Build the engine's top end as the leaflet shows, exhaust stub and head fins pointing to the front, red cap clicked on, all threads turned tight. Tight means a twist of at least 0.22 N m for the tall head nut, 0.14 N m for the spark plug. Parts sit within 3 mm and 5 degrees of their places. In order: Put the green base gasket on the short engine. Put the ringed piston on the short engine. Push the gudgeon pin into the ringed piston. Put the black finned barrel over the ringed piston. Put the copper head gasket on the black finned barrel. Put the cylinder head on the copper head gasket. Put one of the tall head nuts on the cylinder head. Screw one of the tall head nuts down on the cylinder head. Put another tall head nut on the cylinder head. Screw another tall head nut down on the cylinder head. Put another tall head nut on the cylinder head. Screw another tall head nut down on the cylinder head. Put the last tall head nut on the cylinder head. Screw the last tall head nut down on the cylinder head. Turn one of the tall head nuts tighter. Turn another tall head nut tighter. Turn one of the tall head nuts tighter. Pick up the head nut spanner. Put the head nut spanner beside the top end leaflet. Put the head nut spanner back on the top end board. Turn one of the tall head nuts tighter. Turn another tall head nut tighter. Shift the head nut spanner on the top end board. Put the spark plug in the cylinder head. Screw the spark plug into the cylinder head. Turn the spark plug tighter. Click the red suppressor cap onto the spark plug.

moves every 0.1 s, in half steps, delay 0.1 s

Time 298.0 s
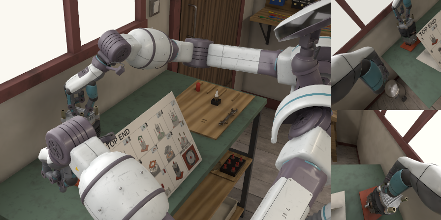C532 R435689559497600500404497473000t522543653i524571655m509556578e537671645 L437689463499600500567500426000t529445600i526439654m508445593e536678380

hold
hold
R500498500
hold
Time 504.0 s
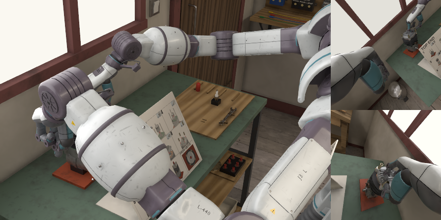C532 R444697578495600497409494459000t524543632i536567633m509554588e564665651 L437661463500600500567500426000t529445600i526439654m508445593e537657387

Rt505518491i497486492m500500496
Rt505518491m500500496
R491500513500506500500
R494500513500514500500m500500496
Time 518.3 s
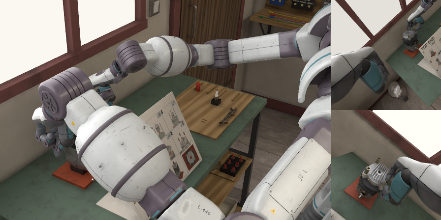C532 R444697579494600501407494536006t524538634i527574636m509556579e558670641 L437661463500600500567500426000t529445600i526439654m508445593e537657387

Rt500502500m500500508
Rt500504499m500501505
Ri500499500
Rt500502500m500500502
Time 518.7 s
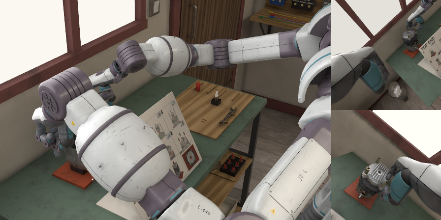C532 R444697579494600501407494536010t524536634i526579636m509554591e558670641 L437661463500600500567500426000t529445600i526439654m508445593e537657387

hold
R501490499
R498464496501498501500
R498450493501492501500
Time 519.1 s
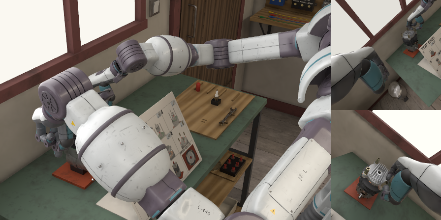C532 R444695579494600501407494536008t524538634i526579636m509554593e558670641 L437661463500600500567500426000t529445600i526439654m508445593e537657387

R500462494500480500500
R501484499500470497500
R500492500500464497500
R499494499500462500500e513486525
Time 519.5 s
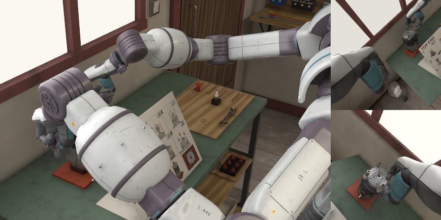C532 R444689578494600501403494524008t524538634i526579636m509554593e558667643 L437661462500600500567500426000t529445600i526439654m508445593e537657387

R500496500500462500500
R500494500499462499500
R500494497499464499500
R499494499499464499500
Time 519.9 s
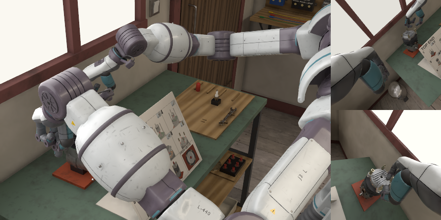C532 R444687577495600501400495496008t524538634i526579636m509554593e560664648 L437661463500600500567500426000t529445600i526439654m508445593e537657387

R500496500499464499500
R500494500499464499500
R500494497499464499500
R499494499499468499500
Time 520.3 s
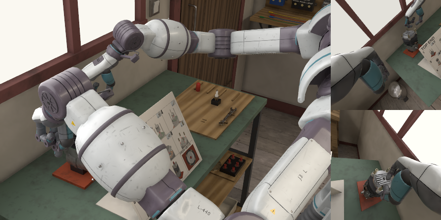C532 R444686577496600500406496467008t524538634i526579636m509554593e561663649 L437661463500600500567500426000t529445600i526439654m508445593e537657387

R499496499499474499500
R499500499500482500500
R500500500500492500500
R500500500
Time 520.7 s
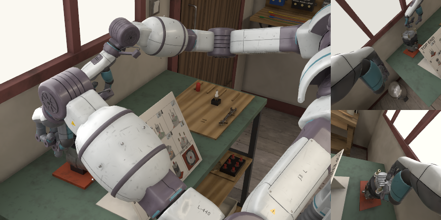C532 R444685576496600499412496452008t524538634i526579636m509554593e560661649 L437661463500600500567500426000t529445600i526439654m508445593e537657387

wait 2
Rt500499500i500501501
Rt500494506i499509510m499501510
Rt500481517i500527519m498511534
Rt499462520i503542517m498545556
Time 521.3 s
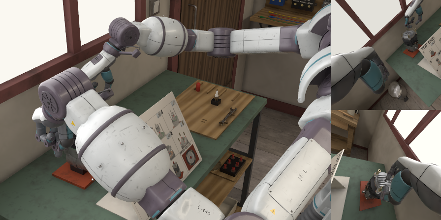C532 R444685576496600499412496452014t524535637i526584642m508554598e560661649 L437661463500600500567500426000t529445600i526439654m508445593e537657387

Rt500460513i504540507m501572550
Rt499468503i507523500m502565527
Rt498483497i506509498m502533504
Rm501513499
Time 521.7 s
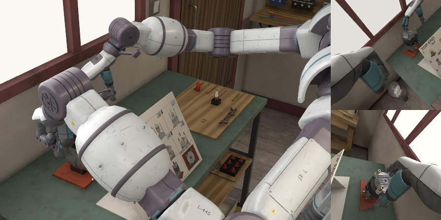C532 R444685576496600499412496452109t524494654i529627654m508618655e560662649 L437661463500600500567500426000t529445600i526439654m508445593e537657387

hold
Rt499499500
Rt499505501i500495501m500495500
Rt499509501i500491501m500490500
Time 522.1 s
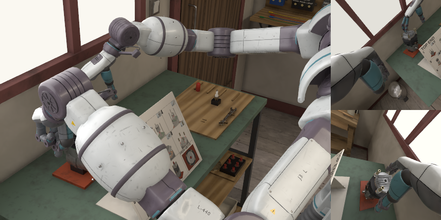C532 R444685576496600499412496452119t522487652i534630654m509630654e560662649 L437661463500600500567500426000t529445600i526439654m508445593e537657387

Rt500512501i500489501m500488500
Rt500511500i500490500m500488500
Rt500511500i500490500m500489500
Rt500511500i500489500m500489500
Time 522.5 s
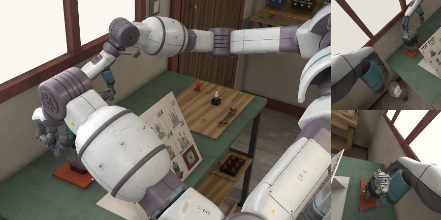C532 R444685576496600499412496452095t521500653i534616655m509616654e560662649 L437661463500600500567500426000t529445600i526439654m508445593e537657387

Rt500511500i500489500m500489500
Rt500511500i500489500m500489500
Rt500511500i500489500m500489500
Rt500511500i500489500m500489500
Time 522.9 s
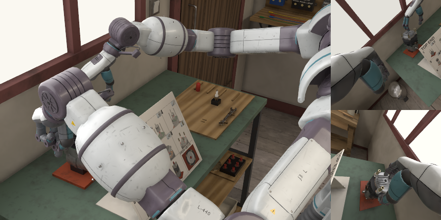C532 R444685576496600499412496452069t521514653i534603655m509602654e560662649 L437661463500600500567500426000t529445600i526439654m508445593e537657387

Rt500509500i500489500m500489500
Rt500509500i500489500m500488500
Rt500509500i500489500m500488500
Rt500509500i500494500m500490500
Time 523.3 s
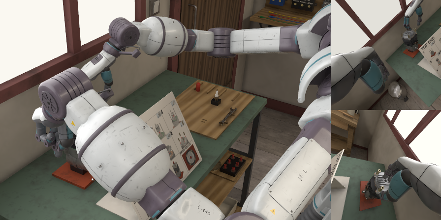C532 R444685576496600499412496452043t521525653i534589655m509588654e560662649 L437661463500600500567500426000t529445600i526439654m508445593e537657387

Rt500509500i500494500m500496500
Rt501500500i500497500
Rt501508498i499492498m500495498
Rt500501500i500498500m500498500
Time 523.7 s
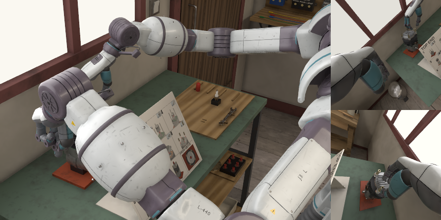C532 R444685576496600499412496452029t522532653i534582655m509582654e560662649 L437661463500600500567500426000t529445600i526439654m508445593e537657387

Rt500501500i500499500m500499500
Rt500509498i500496499m500497499
Rt500500501i500501500m500501500
Rt500503500i500499500m500499500
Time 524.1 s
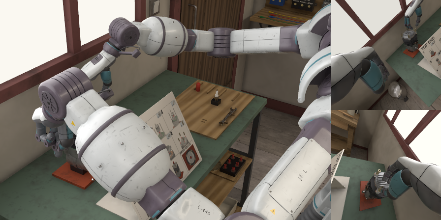C532 R444685576496600499412496452019t522538652i533577654m509578653e560662649 L437661463500600500567500426000t529445600i526439654m508445593e537657387

Rt499496501i500503501m500503501
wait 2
R504510504496500504500
R509520508493500507500
R509526508
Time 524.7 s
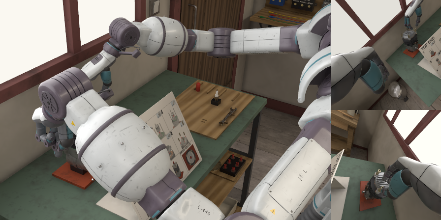C532 R444686576495600498412495452024t521536653i533580655m509581654e561662650 L437661462499600500567500426000t529445600i526439654m508445593e537657387

R503518503497500503500
R500518500
R499518499e503502503
R500512500
